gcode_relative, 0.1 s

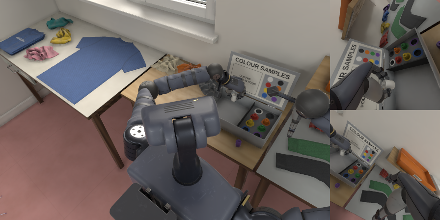R 443 -161 352, 0 0 -100, 100 0 0, 96, tips 15 -12 123, 21 106 124, 4 106 125, -13 107 122, -28 104 102. L 632 147 144, 26 14 -95, -48 88 0, 19, tips 15 -28 124, 24 -63 125, 6 -62 125, -11 -42 56, -22 -42 51. Base. Camera -165 -187 1006, 45 49 -75, 64 -76 -11

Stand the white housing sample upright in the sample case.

T2 G91 G1 X3.1 Y-9.7 Z-0.1 A0.0 B-0.2 C-3.4 S4.7
